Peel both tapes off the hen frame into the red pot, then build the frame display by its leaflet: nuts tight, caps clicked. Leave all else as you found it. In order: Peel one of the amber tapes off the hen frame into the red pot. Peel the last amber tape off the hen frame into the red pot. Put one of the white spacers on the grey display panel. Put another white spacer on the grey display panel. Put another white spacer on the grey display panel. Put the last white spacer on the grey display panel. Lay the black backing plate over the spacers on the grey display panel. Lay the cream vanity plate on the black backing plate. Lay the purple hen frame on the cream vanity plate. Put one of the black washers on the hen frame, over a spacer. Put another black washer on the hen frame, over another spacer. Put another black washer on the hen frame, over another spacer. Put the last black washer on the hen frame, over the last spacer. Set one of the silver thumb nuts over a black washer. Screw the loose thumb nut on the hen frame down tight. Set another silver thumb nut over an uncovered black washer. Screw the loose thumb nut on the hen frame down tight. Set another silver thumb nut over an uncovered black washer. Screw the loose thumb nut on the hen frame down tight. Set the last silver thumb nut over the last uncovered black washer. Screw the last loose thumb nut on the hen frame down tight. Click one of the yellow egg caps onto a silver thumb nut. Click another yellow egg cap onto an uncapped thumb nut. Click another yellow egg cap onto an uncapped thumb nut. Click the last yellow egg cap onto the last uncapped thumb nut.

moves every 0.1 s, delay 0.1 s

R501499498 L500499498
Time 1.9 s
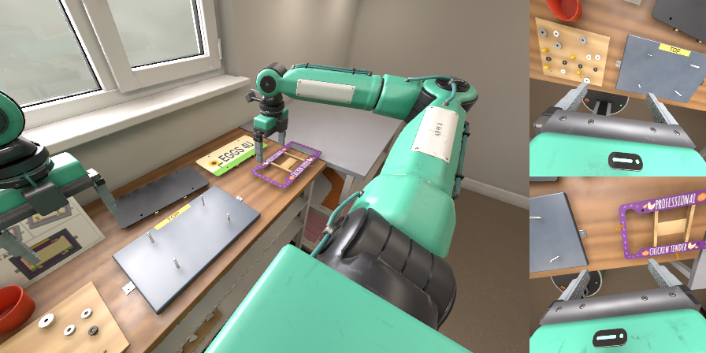C540 R505595392500600499559501581110e592544358 L419580305501600499559500581110e374536224 E446539

E510502
E535508
E568516
E598523
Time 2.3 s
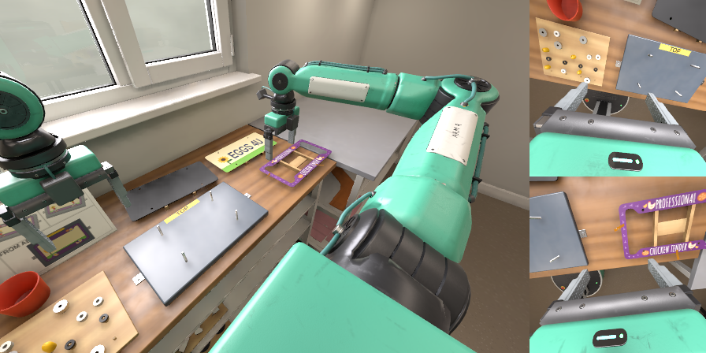C541 R525595390500600499568501573110e607543346 L429580314501600499569500573110e374535240 E453541

E612526
E607525
E583520
L500499499 E549512
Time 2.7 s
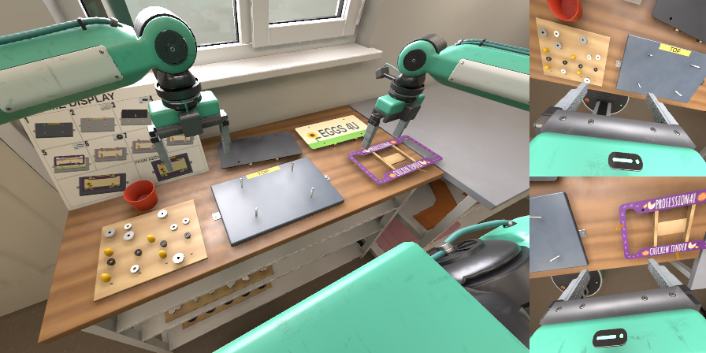C547 R594592363499600499594501535110e649541288 L475577337500600499594500535110e393533295 E479547

hold
hold
hold
hold
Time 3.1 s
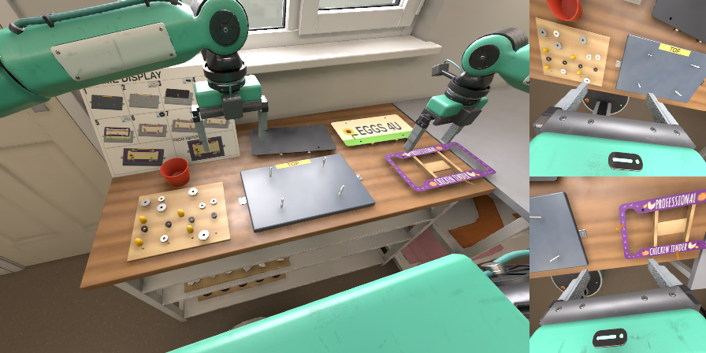C548 R605592356499600499596501528110e653540276 L484577339500600499596500527110e399532304 E484548

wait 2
B500499500
B500494500
R500499499 B500486499
B500477499
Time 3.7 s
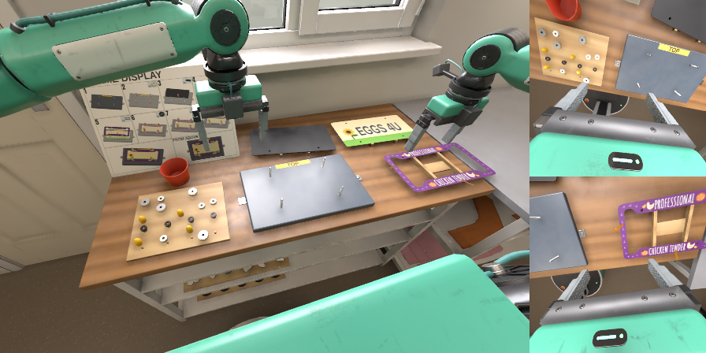C548 R605592356500600499596501528110e654540276 L484577339500600499596500527110e400532304 E484548

B499468498
B499461498
B499454498
B499448498
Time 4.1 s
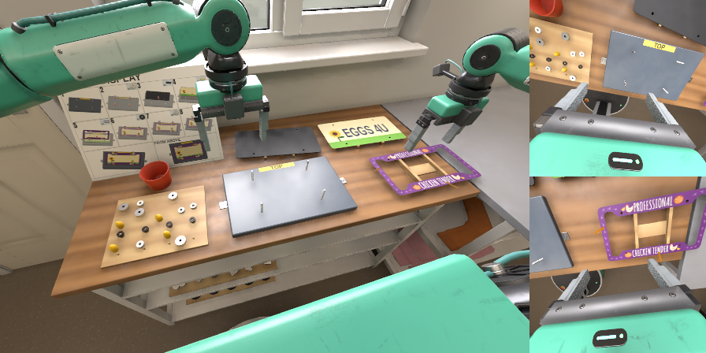C548 R605592356499600499596501528110e653541276 L484577339500600499596500527110e399532304 E484548

B499443497
B499439497
B499435497
B499434497
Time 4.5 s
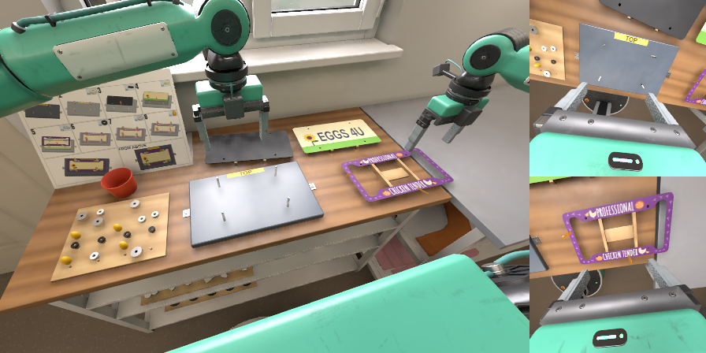C548 R605592356499600499596501528110e653541276 L484577339500600499596500527110e399532304 E484548

B499435496
B499436496
B499438497
B499441497
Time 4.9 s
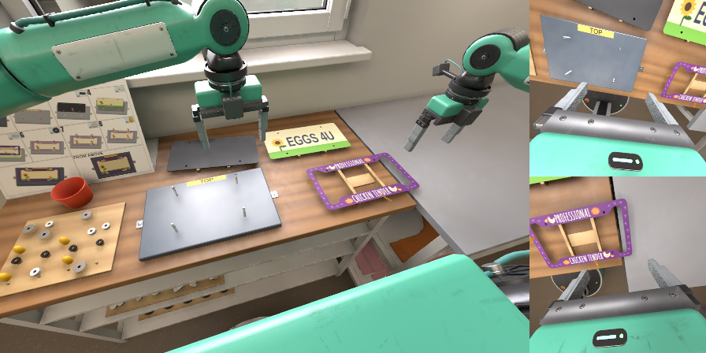C548 R605592356499600499596501528110e653541276 L484577339500600499596500527110e398532304 E484548

B499447497
B500452498
B500458498
B499465498
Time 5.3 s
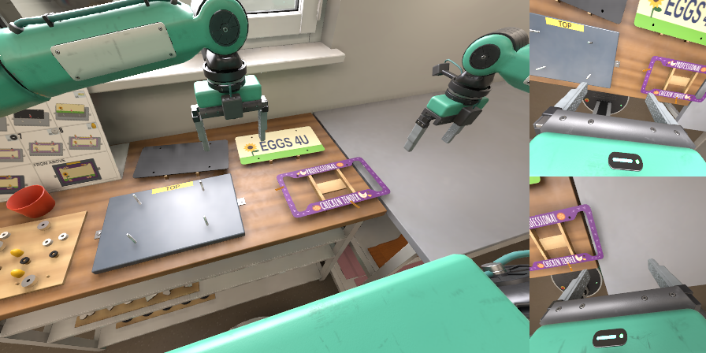C548 R604592356499600499596501528110e652541276 L483577339500600499596500527110e398532303 E484548

B499473499
B500482499
B500491499
hold
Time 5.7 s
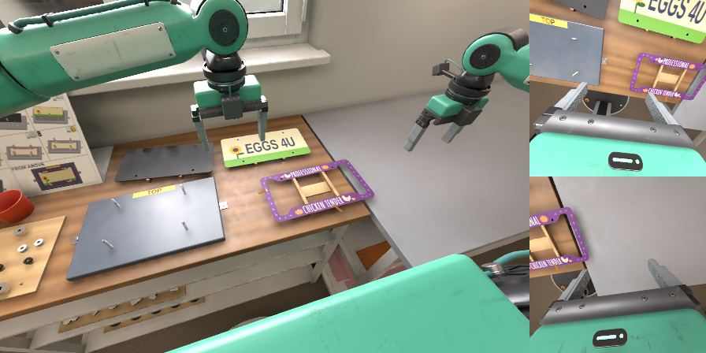C548 R604592356499600499596501528110e652541276 L483577339500600499596500527110e397532303 E484548

hold
hold
hold
hold
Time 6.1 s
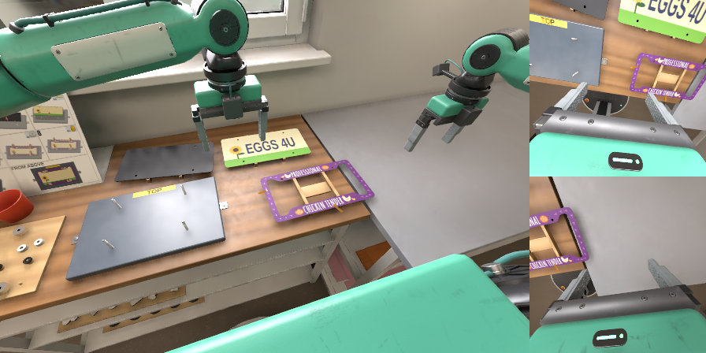C548 R605592356499600499596501528110e653541276 L484577339500600499596500527110e399532304 E484548

hold
hold
L503509500500510500460
L507521501500521500460
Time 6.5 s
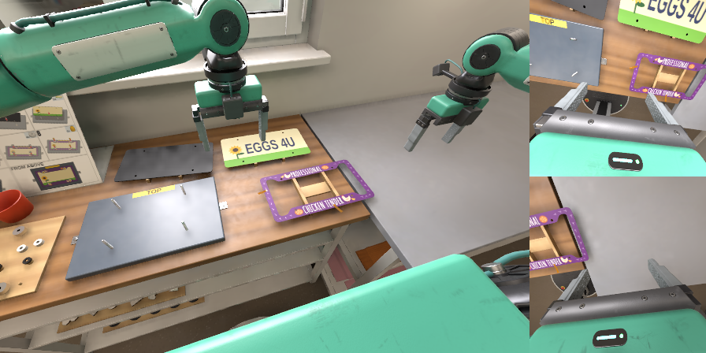C548 R605592356499600499596501528110e653541276 L484579340500600499598500521107e399533304 E484548

L510531503500529500460
L511536504501535500460
L513539503501538500460e512524509
L513538503500538500479e513521508
